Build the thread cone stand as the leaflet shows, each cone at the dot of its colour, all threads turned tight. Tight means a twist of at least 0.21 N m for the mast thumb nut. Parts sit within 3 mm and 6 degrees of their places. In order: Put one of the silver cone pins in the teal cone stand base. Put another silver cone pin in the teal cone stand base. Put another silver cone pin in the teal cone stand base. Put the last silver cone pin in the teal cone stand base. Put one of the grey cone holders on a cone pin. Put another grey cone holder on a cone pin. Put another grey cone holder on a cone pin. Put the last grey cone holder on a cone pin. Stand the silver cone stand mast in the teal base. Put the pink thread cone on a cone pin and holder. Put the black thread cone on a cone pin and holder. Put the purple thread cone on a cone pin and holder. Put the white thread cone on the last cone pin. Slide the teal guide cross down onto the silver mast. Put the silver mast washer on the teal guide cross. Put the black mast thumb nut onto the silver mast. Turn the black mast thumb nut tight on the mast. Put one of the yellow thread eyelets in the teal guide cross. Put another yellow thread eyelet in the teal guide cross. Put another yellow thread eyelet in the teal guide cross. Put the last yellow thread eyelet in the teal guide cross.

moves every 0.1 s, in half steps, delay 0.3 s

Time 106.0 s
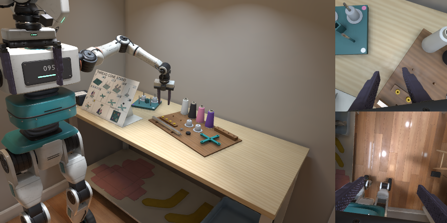C523 R405561430500600500437500423128e331507423 L503649640504596527599500484054e432554634

L500500500
B501500500
B508500501
B522500502
B537500503
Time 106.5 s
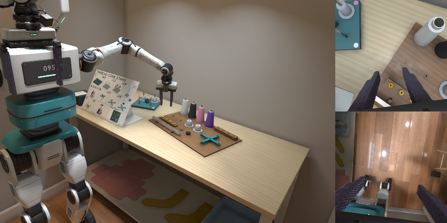C523 R405561430500600500437500423128e331507423 L506649636504596526598500483054e435555633

B548500505
B554500505
B556500505
B552501505
B543501505
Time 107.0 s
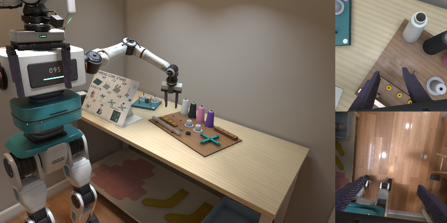C523 R417561421500600500438500422128e343507414 L516649628504597526599500484054e445555624

B531500503
B517500501
hold
hold
hold
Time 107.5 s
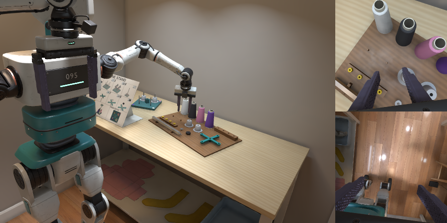C523 R440561406500600500439500421128e366507397 L535649614504596526599500485054e464555610

hold
hold
hold
hold
L512510490
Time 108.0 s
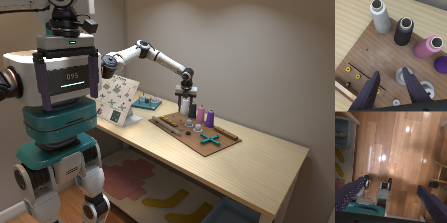C523 R440561406500600500439500421128e367507397 L535649614504596526599500485054e465555609

L526520480
L534528474
L536532472
L526532480
L514528490
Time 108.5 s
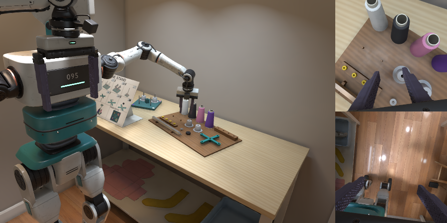C523 R440561405500600500439500421128e367507397 L538651612504597526599500485054e468557608

L504516496
L500506500
hold
L500500500
hold
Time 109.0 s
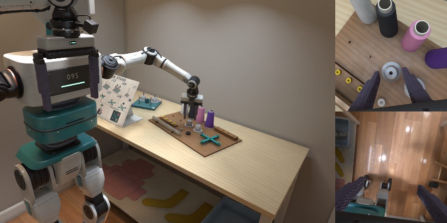C523 R440561405500600500439500421128e367507397 L544658607504597526599500485054e475563604

L500504500498502500500
L500508500
L500510502
L500512500
L500512500
L500512500
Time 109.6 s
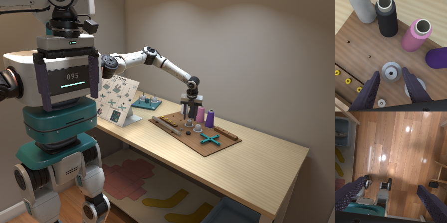C523 R440561405500600500439500421128e367507397 L544659607504597525599500485054e475563604

L500510498
L500510498
L500512500
L500512502
L500510502
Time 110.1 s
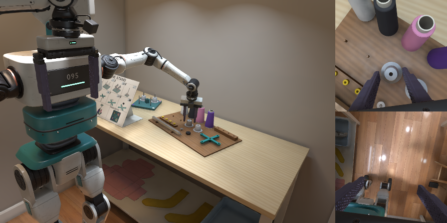C523 R440561405500600500439500421128e367507397 L544663607504597525599500484054e476564603

L500510500
hold
hold
L500500500500500500460
L500500500500500500460
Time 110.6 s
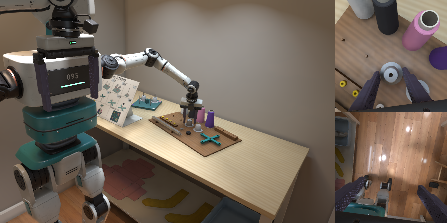C523 R440561405500600500439500421128e367507397 L544666607504597525599500484054e477565603

L500500500500500500460
hold
L500500498500500500460
L500500500500500500490
L500500500500500500490
L500500500500500500490
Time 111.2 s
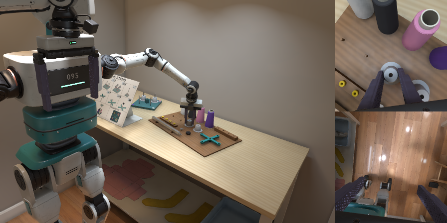C523 R440561405500600500439500421128e367507397 L544666607504597525599500485035e477565603

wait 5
L498472500
L492446508500496500500
L466446538500478500500
L438460566500458500500
L419472583498446500500e448466526
L413478589498442502500
